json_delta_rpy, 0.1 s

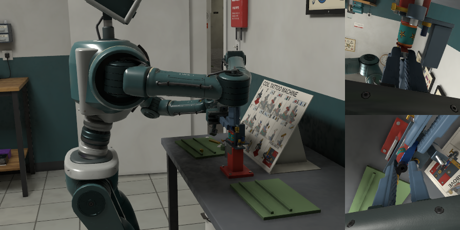R 434 -67 1031, -1 -1 -100, 73 69 -1, 18. L 433 -23 1006, 1 -99 -17, 100 1 0, 9. Base. Camera -25 -1442 1379, 17 96 -22, 98 -18 -3

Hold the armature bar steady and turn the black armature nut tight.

{"right": {"rotation": {"roll": 0.0, "pitch": -0.1, "yaw": 11.8}}, "left": {"grip": 0.06}}
